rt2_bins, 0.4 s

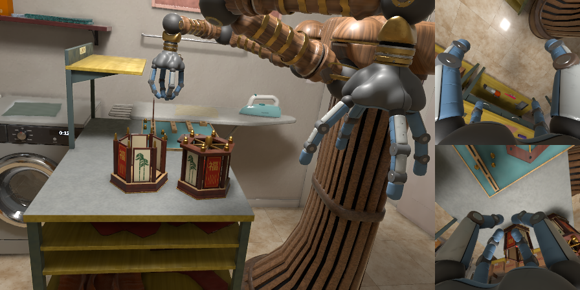R 669 -145 265, 5 5 -100, -42 91 2, 31, tips 0 -25 179, 26 0 179, 0 26 179, -26 0 178. L 202 656 340, 0 0 -100, 0 -100 0, 195, tips 0 110 179, 110 0 179, 0 -110 179, -110 0 179. Base. Camera 511 1218 544, -6 -94 -33, -99 2 10

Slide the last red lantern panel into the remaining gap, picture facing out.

0 140 54 123 130 123 86 214 128 128 128 128 128 128 128 128 128 128 128 128 128 128 128 128 128 128 0 128 128 128 128 128 128 128 128 128 128 128 128 128 128 128
